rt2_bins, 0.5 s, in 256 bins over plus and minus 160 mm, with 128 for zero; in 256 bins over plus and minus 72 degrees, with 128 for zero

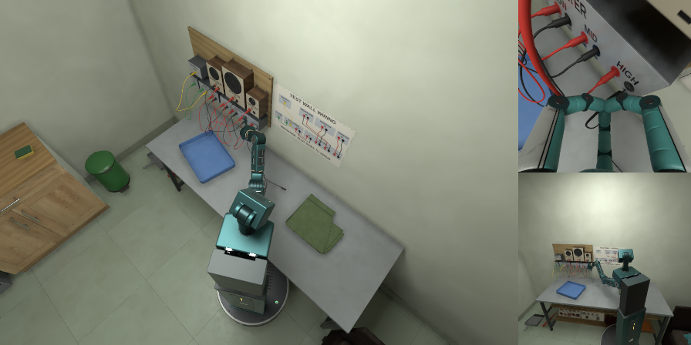R 744 175 289, 69 10 -71, -4 -98 -18, 0, tips 0 -7 138, 6 4 136, -9 5 138. Base. Camera -314 -128 1620, 50 12 -86, 22 -98 0

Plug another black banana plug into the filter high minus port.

0 121 132 128 128 128 128 227 128 128 128 128 128 128 128 128 128 128 128 128
